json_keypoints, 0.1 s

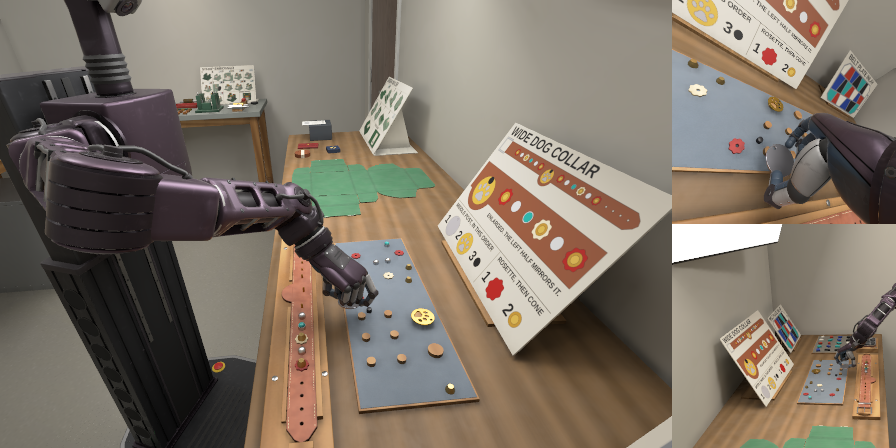R 517 -89 925, 1 1 -100, 99 -16 1, 22, tips 14 15 91, 14 62 92, 5 38 52, -9 35 48, -18 35 43. Camera 642 -545 1339, -26 84 -48, 96 28 -4
{"arm": {"points": [515.5, -90.2, 1044.9, 496.0, -86.1, 924.7, 537.4, -92.7, 925.1], "thumb": [14.0, 15.3, 91.0], "index": [13.5, 61.7, 92.3], "middle": [5.2, 38.0, 52.5], "ring": [-8.6, 34.8, 47.7], "little": [-18.0, 34.6, 43.0]}}

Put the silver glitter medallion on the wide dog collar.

{"arm": {"points": [480.4, -80.2, 1044.4, 467.7, -75.3, 924.4, 493.3, -83.9, 924.4], "thumb": [14.4, 23.8, 88.2], "index": [15.0, 51.6, 88.8], "middle": [5.2, 38.1, 52.4], "ring": [-8.6, 35.8, 46.7], "little": [-17.6, 34.7, 42.9]}}
